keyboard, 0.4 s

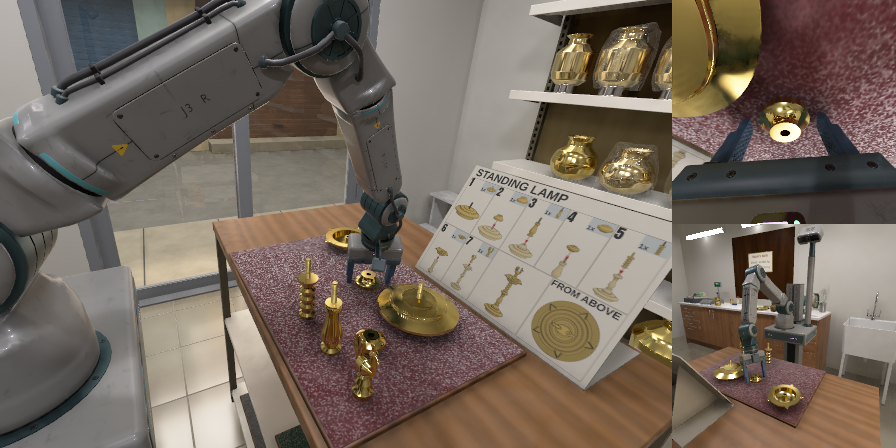R 99 419 667, -1 94 33, -100 0 -4, 78. Camera 447, 2 40 92, 100 -6 0

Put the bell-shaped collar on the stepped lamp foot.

> d1 x40
